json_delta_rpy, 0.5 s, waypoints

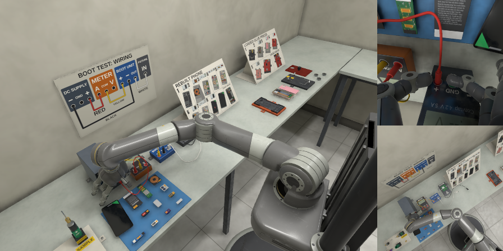R 742 211 871, 30 -19 -94, 23 97 -12, 24, tips 0 -26 158, 30 109 169, 0 21 161, -30 106 170. Base. Camera 84 592 1721, 43 -64 -63, -85 -52 -6

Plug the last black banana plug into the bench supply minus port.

{"arm": {"position": {"x": -1.7, "y": 1.3, "z": 3.4}, "rotation": {"roll": 0.1, "pitch": 0.1, "yaw": -0.1}, "grip": 0.15, "thumb": {"thumb_x": 0.0, "thumb_y": 1.4, "thumb_z": 0.1}, "index": {"index_x": 0.0, "index_y": 16.2, "index_z": -12.0}, "middle": {"middle_x": 0.0, "middle_y": 1.2, "middle_z": -0.7}, "ring": {"ring_x": 0.0, "ring_y": 18.0, "ring_z": -12.7}}, "base": {"forward": -0.2, "left": 0.0, "turn_left": 0.0}}
